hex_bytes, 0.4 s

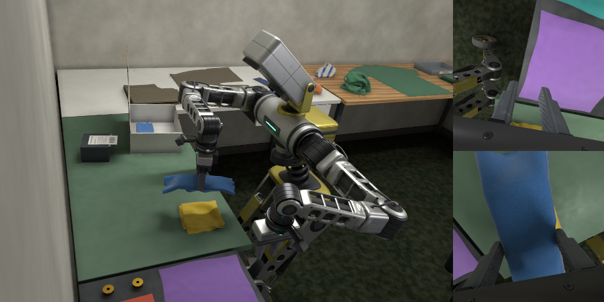R -5 735 1058, -5 100 -1, -8 0 100, 71. L 189 731 745, -6 98 16, -93 0 -38, 31. Base. Camera 895, 6 50 86, 99 -11 0

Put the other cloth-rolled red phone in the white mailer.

8FBB8276B7DF816AC265C800800800800800800B8C800800800
